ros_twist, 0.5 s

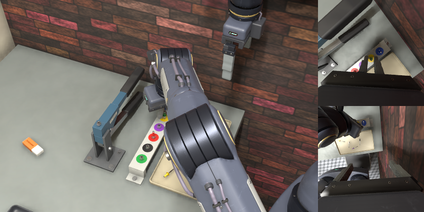R 349 -278 1032, 0 0 -100, 0 -100 0, 110. L 501 -214 836, 19 -17 -97, -65 -76 0, 17. Camera 151 464 1688, 32 -60 -74, -89 -46 -2

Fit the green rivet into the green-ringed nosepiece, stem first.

right_twist: {linear: {x: 0.000, y: 0.000, z: 0.000}, angular: {x: 0.00, y: 0.00, z: 0.00}}
right_gripper: {position: 0.110}
left_twist: {linear: {x: 0.000, y: 0.000, z: 0.000}, angular: {x: 0.00, y: 0.00, z: 0.00}}
left_gripper: {position: 0.000}
